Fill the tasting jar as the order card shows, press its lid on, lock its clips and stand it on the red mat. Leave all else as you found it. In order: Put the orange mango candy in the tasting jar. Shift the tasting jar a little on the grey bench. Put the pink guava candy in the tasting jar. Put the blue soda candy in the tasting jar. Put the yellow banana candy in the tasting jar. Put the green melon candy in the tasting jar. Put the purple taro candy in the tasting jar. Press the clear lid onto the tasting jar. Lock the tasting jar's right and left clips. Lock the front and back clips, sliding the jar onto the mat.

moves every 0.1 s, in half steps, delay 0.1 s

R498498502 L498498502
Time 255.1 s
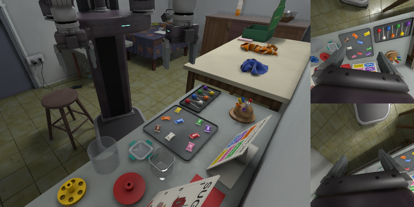C536 R430563393499600501590500543094e420439409 L523557389500600501590500543094e505448433

R500504502 L498504502
R500516500e500518500 L498516502e500518500
R498532500e498534500 L500532500e500536500
R498546502e502546498 L500544500e502546498
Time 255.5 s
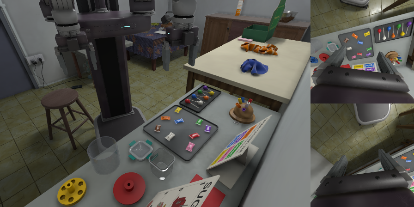C536 R431566393499600501590500543094e420440409 L523560389500600501590500543094e505450432

R500550502e505548493 L500548502e501546496
R500544502e503544495 L498546502e502544498
R498540502e502542498 L498542502e500542500
R498536502e498540500 L498536502e500540500
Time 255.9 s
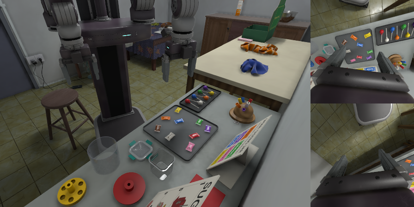C536 R431577393499600501590500543094e421451408 L523571389500600501590500543094e505460432

R498534500e498538502 L498532502e500538502
R500524500e494530509 L500524500e497532505
R500510502
hold
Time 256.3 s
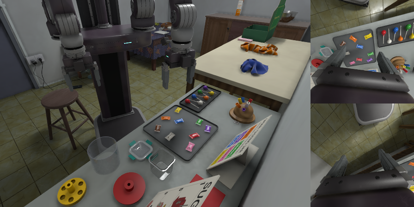C536 R430583393499600501590500543094e420458409 L523577389500600501590500543094e505468432

hold
L498500502
hold
B501499501
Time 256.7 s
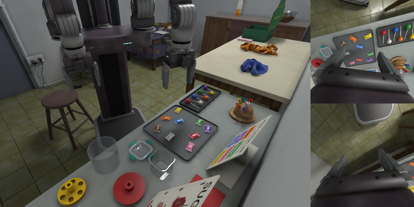C536 R431583393499600501590500543094e420459409 L523577389500600501590500543094e505468432

B505495507
B513489518
B523481530
B532474540
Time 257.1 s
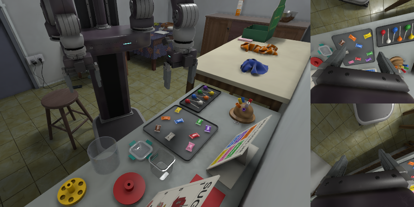C536 R433583389499600501589500546094e421459406 L525577388500600500589500546094e505468431

B540469550
B545465558
B548463562
B550461564
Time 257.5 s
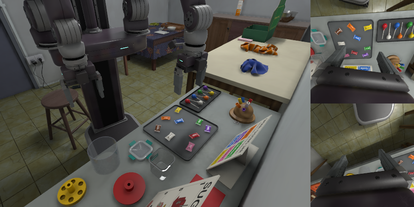C536 R442583367499600501580500559094e428459384 L534577381500600501580500560094e507468421

B551461564
B549463562
B545466557
B539469551
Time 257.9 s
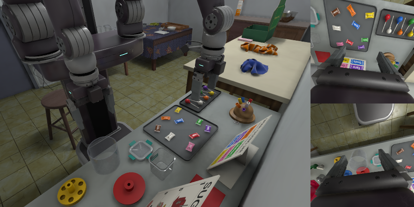C536 R459583343499600501568500574094e442459358 L546577374500600501567500574094e513468409

B532474542
B524480532
B515487520
hold
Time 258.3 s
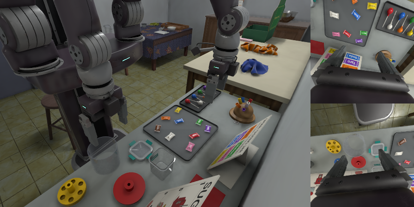C536 R472583331499600501559500581094e454458342 L554577372499600501558500581094e517468402

hold
hold
hold
hold
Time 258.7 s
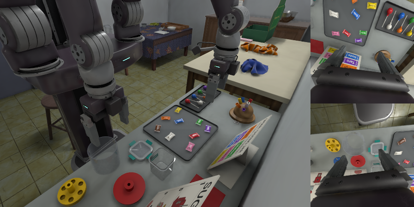C536 R472583331499600500558500581094e455458340 L554577373500600500558500582094e517468402

R489500486 L486508501500494500460
R476498470 L467516508500488500460
R459498449 L445528513500480500460
R448498431 L428540516500472500463
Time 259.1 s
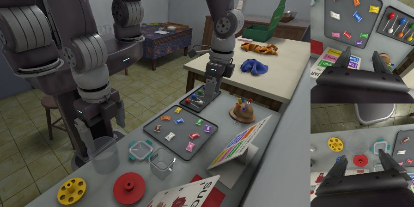C536 R469583326499600501558500581094e453459338 L550580374499600501553500585054e517468401

R442500422 L418546518500468500500
R442500424 L418546518498468500500
R454498440 L416548520498468500500
R468498463 L418548520500468500500
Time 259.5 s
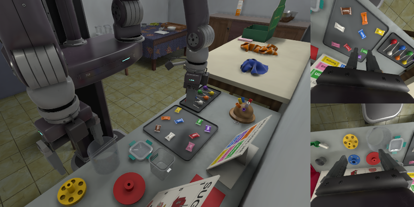C536 R457583310500600502558499581094e445459327 L532590377500600500531500595027e512469398

R482498481 L422552519500468500500
L430554518498468500500
L449552512498472500500
L471544508500480500500
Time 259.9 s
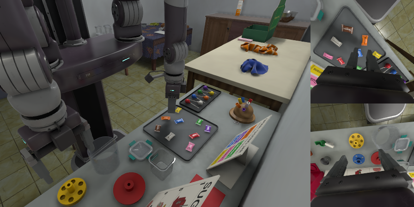C536 R454583306499600501558499581094e442459324 L516602381500600500507500600027e509474392

L487526505500490500500
L496508501500496500500
hold
hold
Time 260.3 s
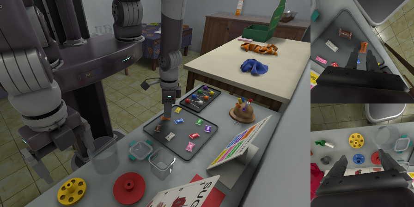C536 R454583306499600501558500581094e442459324 L514607381500600500500500600027e509480388

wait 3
R500498502 L498498502
R501496504
hold
R498498502 L500498502
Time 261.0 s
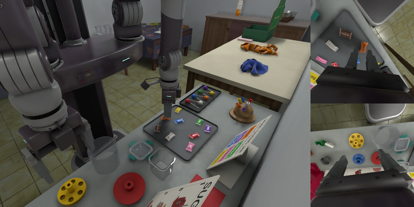C536 R454583307499600501558500581094e442459324 L514607381500600500500500600027e509480388

hold
hold
L497514505
L497528507500498500500
L499530504
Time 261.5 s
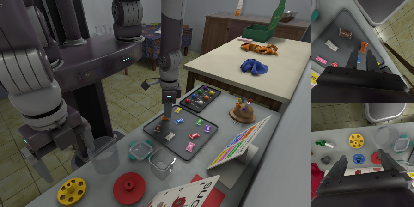C536 R454583307499600501558500581094e442459324 L514608382500600500500500600027e509481388

L498526502
L498514502
L498504502
hold
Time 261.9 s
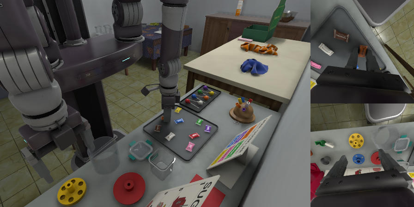C536 R454583307499600501558500581094e442459324 L513614382500600500499500600027e510486386

L500498502500500500490
hold
hold
hold
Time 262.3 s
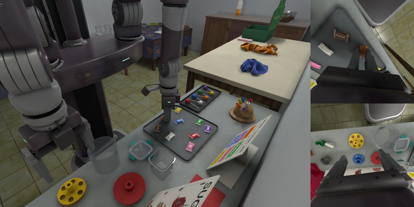C536 R454583307499600501558500581094e442459324 L514614382500600500499500600020e511486386

L498496500
L498484500
L500466498500496500500
L498450488500484500500
L494444471500474500500
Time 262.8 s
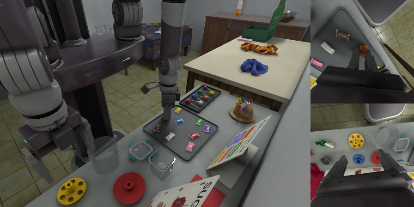C536 R454583307499600501558500581094e442459324 L514610382500600500498500600020e509483387

L493452444500468500500
L493466420500466500500
L490474408500466500500
L488476407498466502500
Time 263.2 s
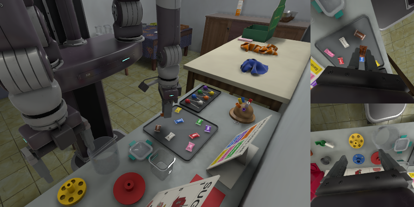C536 R454583307499600501558500581094e442459324 L513600370500600500476500597020e503475386

L490476408498466500500
L491476410498466500500
L490478408498466500500
L490480408498466500500
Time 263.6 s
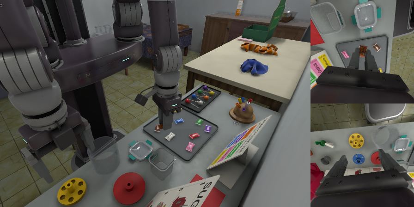C536 R454583307499600501558500581094e442459324 L510595350500600501451500587020e497476380

L490488408498468500500
L491496410498468500500
L493502424498472500500
L495502444498480500500
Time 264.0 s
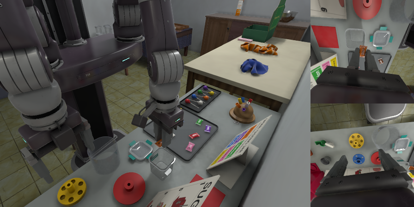C536 R454583307499600501558500581094e442459324 L509593329500600501431499572020e494483373

L498500470498488500500
hold
hold
hold
